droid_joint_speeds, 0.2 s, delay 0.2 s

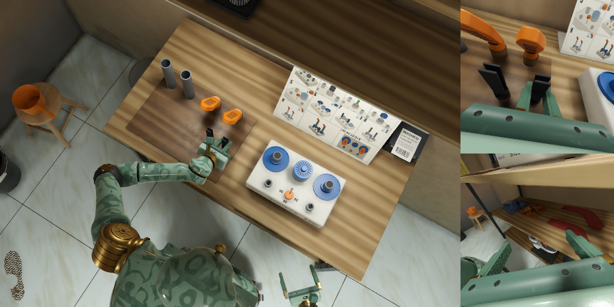R joints -25 21 4 84 132 -53 72, 287 -258 702, 68 63 -37, 70 -71 5, 110. L joints 41 45 -67 106 14 -66 -88, 553 213 869, 82 -3 -57, -4 -100 0, 21. Torso joints 354. Base. Camera 144 -47 2266, 26 15 -95, 51 -86 0

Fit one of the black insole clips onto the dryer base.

[0.01, 0.00, 0.00, -0.01, 0.00, -0.01, 0.00, 0.00, 0.10, 0.02, 0.09, 0.24, 0.30, -0.29, -0.06, 1.00, 0.000, 0.000, 0.000, 0.00]
